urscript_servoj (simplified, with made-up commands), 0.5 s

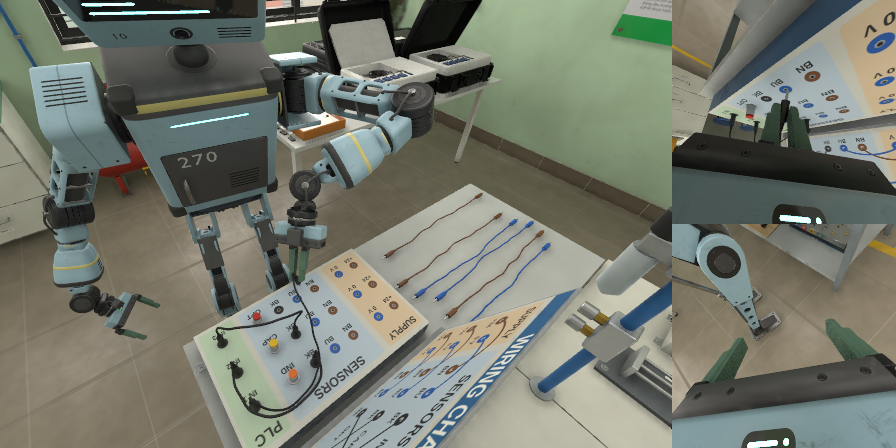R joints -6 31 -12 46 121 -52 34, 75 -374 481, 27 63 -73, 90 -44 -5, 110. L joints 119 36 -117 129 42 -54 68, 449 73 933, 49 -33 -80, 67 74 10, 12. Torso joints 453. Base. Camera 873 -62 1512, -64 35 -69, 46 89 3
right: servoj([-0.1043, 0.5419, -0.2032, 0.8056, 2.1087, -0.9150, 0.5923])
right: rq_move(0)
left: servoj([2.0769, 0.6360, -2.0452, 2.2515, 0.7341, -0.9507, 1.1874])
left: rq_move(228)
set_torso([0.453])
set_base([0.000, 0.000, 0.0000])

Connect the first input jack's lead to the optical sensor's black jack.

right: servoj([-0.1054, 0.5417, -0.2033, 0.8071, 2.1084, -0.9136, 0.5924])
left: servoj([1.8493, 0.5860, -1.9287, 2.1572, 0.3832, -0.8979, 1.3805])
left: rq_move(255)
set_base([0.000, 0.000, 0.0001])
